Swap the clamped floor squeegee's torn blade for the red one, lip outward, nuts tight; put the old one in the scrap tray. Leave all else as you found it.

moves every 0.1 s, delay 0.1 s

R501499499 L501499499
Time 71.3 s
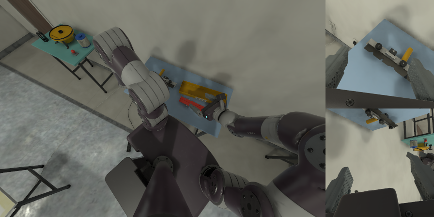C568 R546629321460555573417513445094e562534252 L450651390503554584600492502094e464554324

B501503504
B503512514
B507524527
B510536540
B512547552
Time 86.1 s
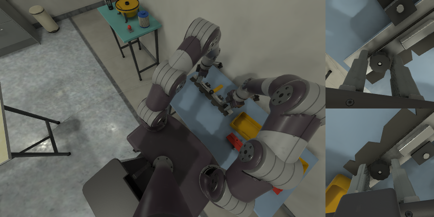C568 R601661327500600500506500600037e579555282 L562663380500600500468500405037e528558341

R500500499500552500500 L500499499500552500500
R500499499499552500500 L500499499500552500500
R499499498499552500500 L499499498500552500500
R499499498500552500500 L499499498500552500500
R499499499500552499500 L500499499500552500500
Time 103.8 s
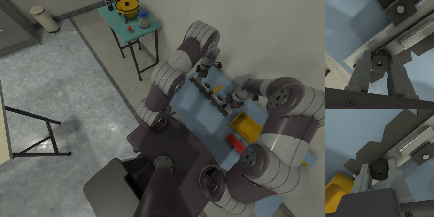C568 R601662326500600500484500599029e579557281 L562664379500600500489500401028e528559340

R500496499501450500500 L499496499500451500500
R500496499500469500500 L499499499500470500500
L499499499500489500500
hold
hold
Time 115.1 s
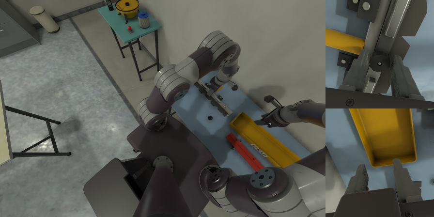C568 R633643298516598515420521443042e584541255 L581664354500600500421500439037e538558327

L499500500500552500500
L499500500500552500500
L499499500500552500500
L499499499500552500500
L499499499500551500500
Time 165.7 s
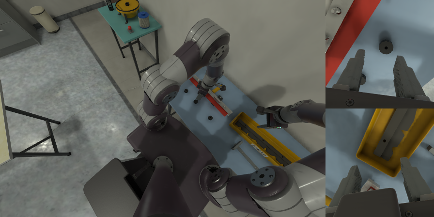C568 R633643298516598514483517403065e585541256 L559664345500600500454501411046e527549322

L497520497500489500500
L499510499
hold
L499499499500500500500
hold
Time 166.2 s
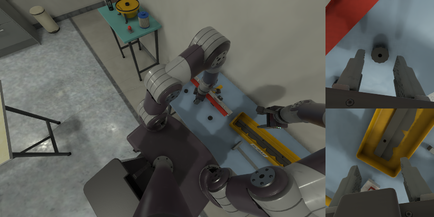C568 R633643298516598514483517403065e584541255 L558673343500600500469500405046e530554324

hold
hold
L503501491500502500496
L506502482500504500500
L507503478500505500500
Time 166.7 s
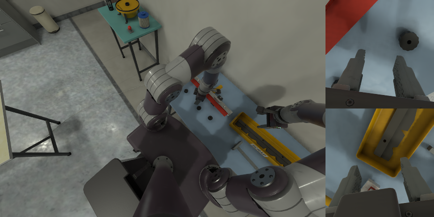C568 R633643298516598514483517403065e585541255 L558674341500600500468500405042e531554323

L507504478500505500500
L504507484500504500500
L501510492
L500512498
L499511500
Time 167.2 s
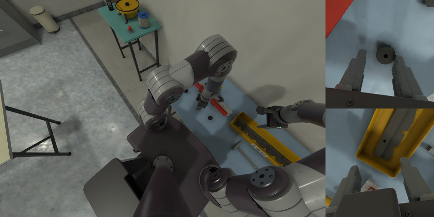C568 R633643298516598514483517403065e584541256 L561677333499600500462500408042e535557319

L500508502
hold
hold
L499499499
hold
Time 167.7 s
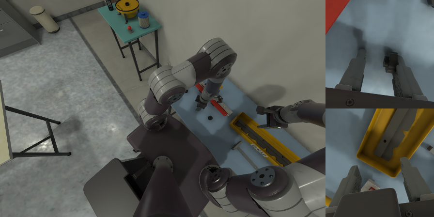C568 R633643298516598514483517403065e584541255 L561680333499600500462500408042e536559320

L499498499
L499493500
L500489500
L500490502
L501493503
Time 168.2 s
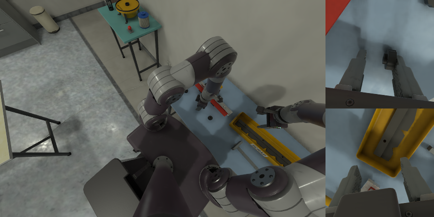C568 R633643298516598514483517403065e584541255 L561678333500600500462500408042e535557319

L501495504
L501495505
L501495505
L501496504
hold
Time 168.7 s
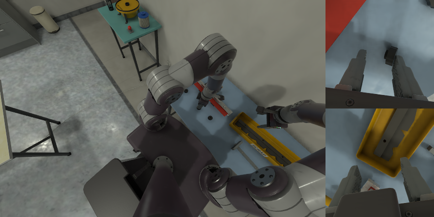C568 R633643298516598514483517403065e585541255 L562675335500600500462500408042e534556320

hold
hold
hold
hold
L503502501500500500504
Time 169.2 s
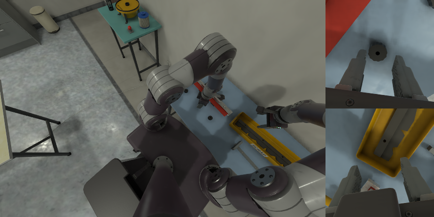C568 R633643298516598514483517403065e585541255 L563675336500600500462500408042e534556320

L505505501
L504507500
L501508500
L499509500
L499507500500500499500
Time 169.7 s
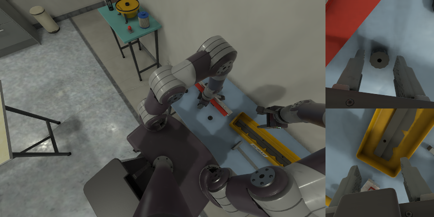C568 R633643298516598514483517403065e584541255 L564678336499600500462500408046e536558321

L499504500
hold
hold
hold
L500499499500500500472
hold
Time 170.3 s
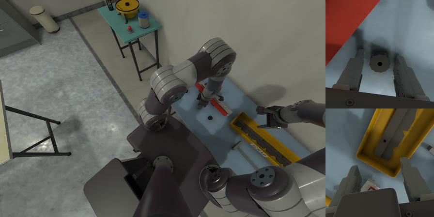C568 R633643298516598514483517403065e584541255 L564680336500600500462500408046e537560322

hold
hold
L499494500500498500500
L499483500500494500500
L499470500500490500500
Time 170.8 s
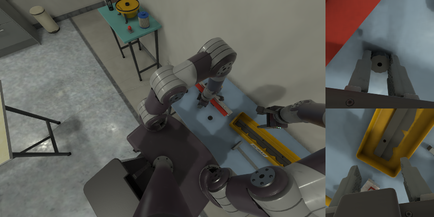C568 R633643298516598514483517403065e584541255 L564679336500600500463500407028e537559321

L500459501500486500500
L506456507500482500500
L514460515500480500500
L523468524500480501500
L529480530500481501500
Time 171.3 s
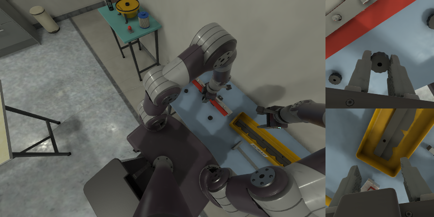C568 R633643298516598514483517403065e585541256 L568660340501600500490500400028e529548319

L529490530500484500500
L524499524500488499500
L514506515501492499500
L506512507
L501511501
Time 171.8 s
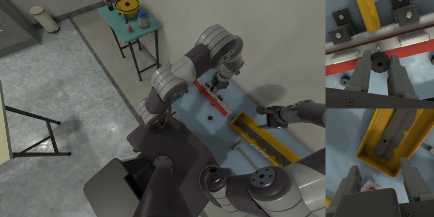C568 R633643298516598514483517403065e584541255 L580656353500600500517500401028e535554325

L500505500
hold
hold
L499499499
L499501499
L499503499
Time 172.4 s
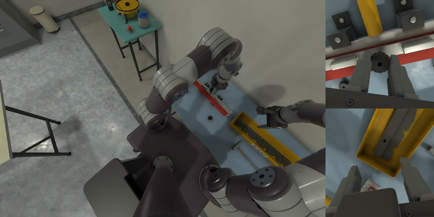C568 R633643298516598514483517403065e584541255 L581659354500600500517500401028e536556326

L499504499
L499504499
L499505500
L499505500
L499505500
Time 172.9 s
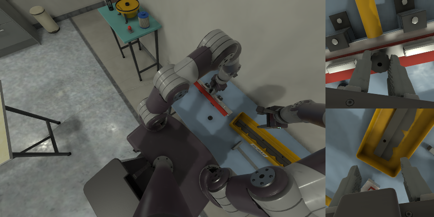C568 R633643298516598514483517403065e584541255 L581662354500600500517500401028e537557326

L499505499
L499503499
hold
L499500499
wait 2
L499500499500523500500
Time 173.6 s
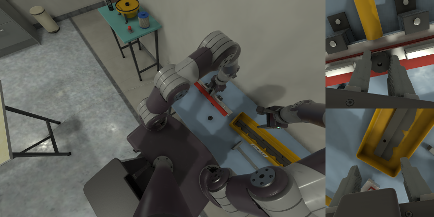C568 R633643298516598514483517403065e584541255 L581664354500600500517500401028e538558326

L499500499500546500500
L499500499500555500500
L499500499500555500500
L499500499500555500500
L499500499500555500500
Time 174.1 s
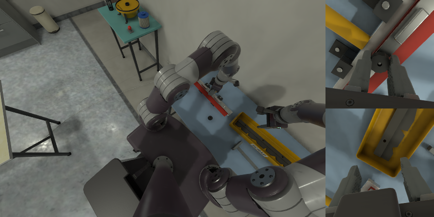C568 R633643298516598514483517403065e584541255 L581664354500600500445500417028e538558327

L499500499500556500500
L499500499500555500500
L499500499501555500500
L499500499501555500500
L499500499500555500500
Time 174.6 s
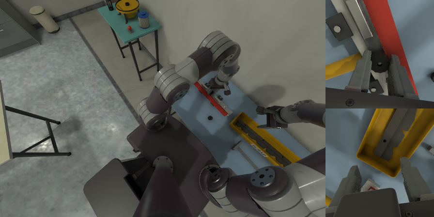C568 R633643298516598514483517403065e584541255 L581664354500600500400500506028e538558326

L499500499500556500500
L499500499500555500500
L499500499500555500500
L500500499500555500500
L500500499500555500500
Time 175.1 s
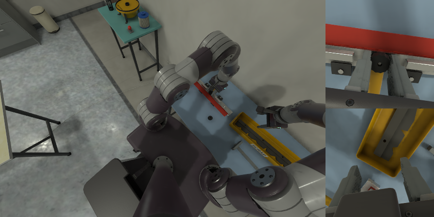C568 R633643298516598514483517403065e584541255 L581664354500600500455500590028e538558326

L500500499500556500500
L500500499500555500500
L500500499500555499500
L500500499500555499500
L499500499501556500500
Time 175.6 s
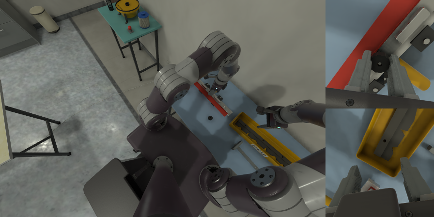C568 R633643298516598514483517403065e585541255 L581664354500600500555500584028e538558327

L499500499501555500500
L499500499500555500500
L499500499500555499500
L499500499500555499500
L499500499500552500510
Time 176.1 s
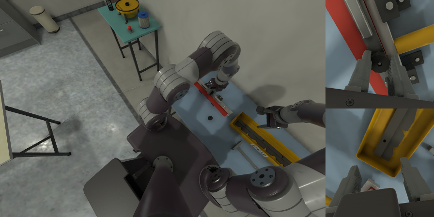C568 R633643298516598514483517403065e584541255 L581664354500600500600500495028e538558327

L499500499500532500509
L499500499500512499500
hold
L500499500500496500500
L500499499500478500500
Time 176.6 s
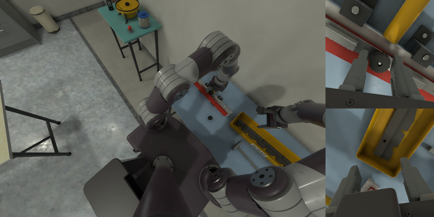C568 R633643298516598514483517403065e584541255 L581664354500600500585500447037e538558327

L499499499500459500500
L499499500500449500500
L499499500500448500500
L499499500500448500500
L499499499500449500500
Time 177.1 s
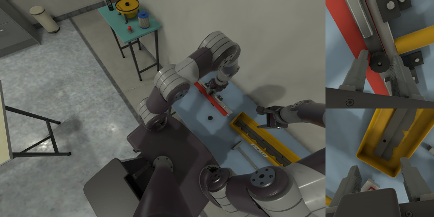C568 R633643298516598514483517403065e584541255 L581664354500600500599500517037e538559327

L499499499500448500500
L499499499500448500500
L499500500500448500500
L499500500500448500500
L499499500500448500500
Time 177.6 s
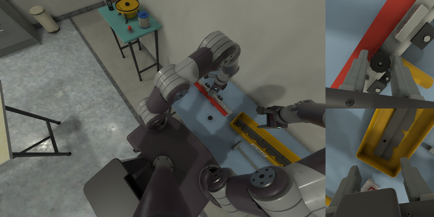C568 R633643298516598514483517403065e584541255 L581664354500600500542500591037e538559327

L499499499500449500500
L499499499500448500500
L499499500500448500500
L500499500500448499500
L500499500500449499500
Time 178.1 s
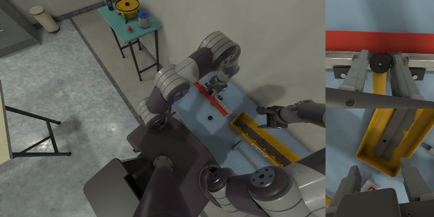C568 R633643298516598514483517403065e584541255 L581664354499600500447500585037e538559327

L499499499500449500500
L499499499500448500500
L499499500500448500500
L499499500500448499500
L499500499500448499500
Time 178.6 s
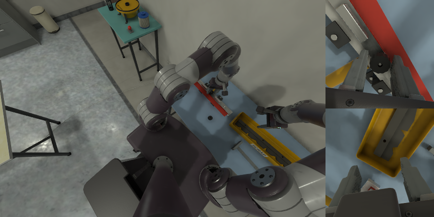C568 R633643298516598514483517403065e584541255 L581664354499600500400499503037e538559327

L499499499500448500500
L499499500499448500500
L499499500500452499500
L499499499500470500500
L499499499500490500500
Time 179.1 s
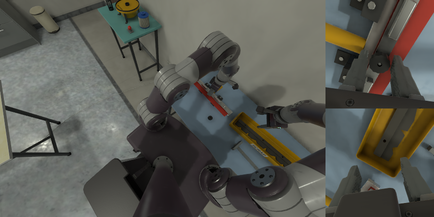C568 R633643298516598514483517403065e584541255 L581664354500600500440500420037e538559327

hold
L499499500500500500481
hold
hold
hold
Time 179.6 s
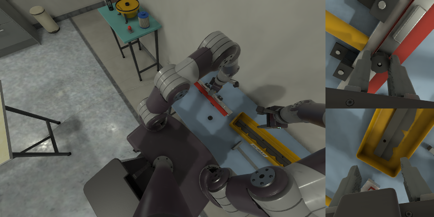C568 R633643298516598514483517403065e584541255 L581664354500600500448500415029e538559327

L499499499500504500500
L499499499500522500500
L499499499500541500500
L499499499500550500500
L499500499500552500500
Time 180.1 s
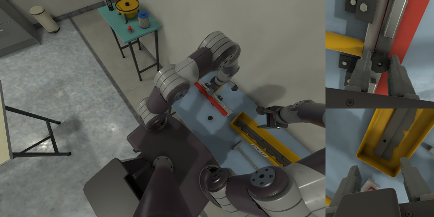C568 R633643298516598514483517403065e584541255 L581664353500600500418500443028e538559326

L499499499500553500500
L499499499500552500500
L499499499500551500500
L499499499500551500500
L499500499500552500500
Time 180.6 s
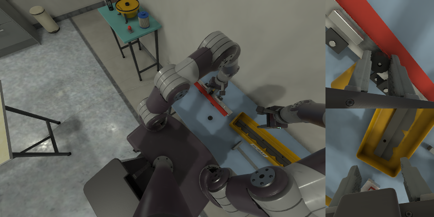C568 R633643298516598514483517403065e584541255 L581664353500600500407500537028e538559326

L499500499500552500500
L499499499500552500500
L499499499500552500500
L499499499500552500500
L500500499500551500500
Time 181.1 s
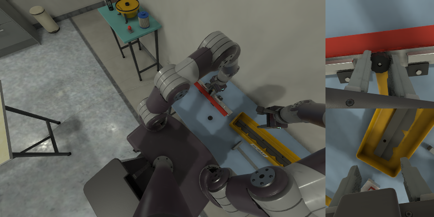C568 R633643298516598514483517403065e584541255 L581664353500600500479500598028e538559326

L500500499500552500500
L500500499500552500500
L500500499500552499500
L499499499500552499500
L499499499500552500500
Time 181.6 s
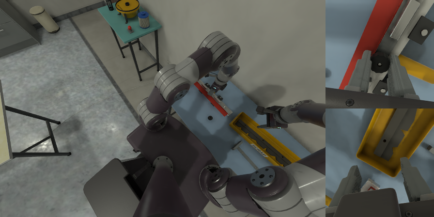C568 R633643298516598514483517403065e585541255 L581664354500600500562500578028e538559327

L499500499500553500500
L499499499500552500500
L499499499500552499500
L499499499500551499500
L499499499500548499500
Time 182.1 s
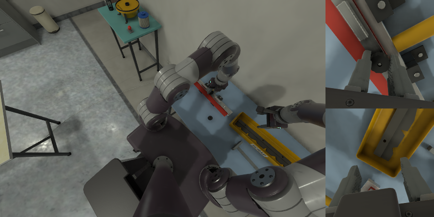C568 R633643298516598514483517403065e584541255 L581664354500600500598500482028e538559327

L499499499500530499500
L499499499500511499500
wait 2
L499499499500499500510
L499499499500500500509
hold
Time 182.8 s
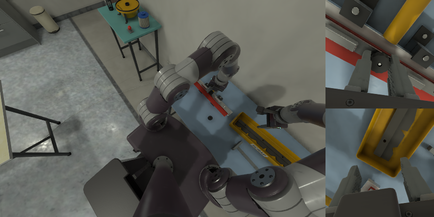C568 R633643298516598514483517403065e584541255 L581664354500600500585500448028e538559327

hold
hold
hold
L500499500500487500500
L500500500500466500500
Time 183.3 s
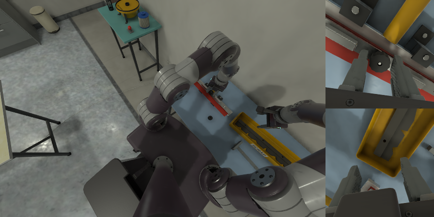C568 R633643298516598514483517403065e584541255 L581664354500600500585500447037e538559327

L499500499500452500500
L499499499500447499500
L499498500500446499500
L499499500500446500500
L499500499500448501500
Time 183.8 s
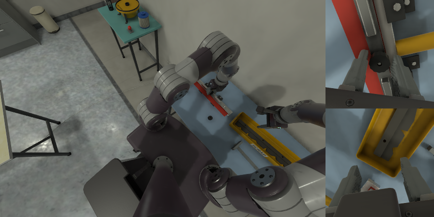C568 R633643298516598514483517403065e584541255 L581664354501600500596499528037e538558327

L499499499500448500500
L499499500500447500500
L499499500499447500500
L499499500500447500500
L499499499500446500500
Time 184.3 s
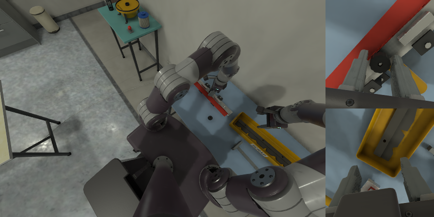C568 R633643298516598514483517403065e584541255 L581664354500600500528500596037e538559327

L499499499500446499500
L499499500500447499500
L499499500500447500500
L499500499499447500500
L499500499499447500500
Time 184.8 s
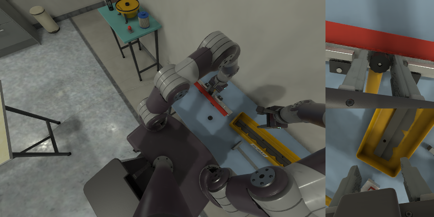C568 R633643298516598514483517403065e584541255 L581664354500600500434500575037e538559327

L499499500500447500500
L500499500500446500500
L500499499500447500500
L499499499500448500500
L499499500500447499500
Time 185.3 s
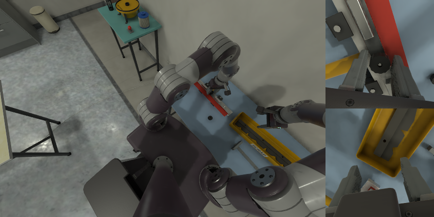C568 R633643298516598514483517403065e584541255 L581664354499600500401499483037e538559327

L499499500500446499500
L499499499500447500500
L499499499500448500500
L499499500500447500500
L499499500500459500500
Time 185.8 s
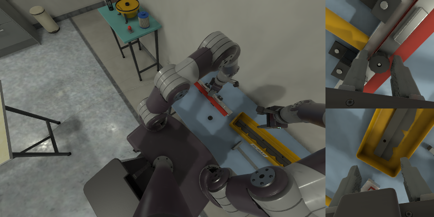C568 R633643298516598514483517403065e584541255 L581664353500600500452500412037e538559327

L499499499500480500500
hold
hold
L499499500500500500481
hold
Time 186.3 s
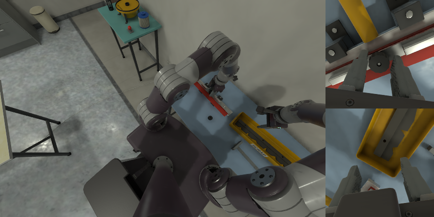C568 R633643298516598514483517403065e584541255 L581664353500600500498500400037e538559327

hold
hold
L499500499500513500500
L499500499500534500500
L499500499500548500500
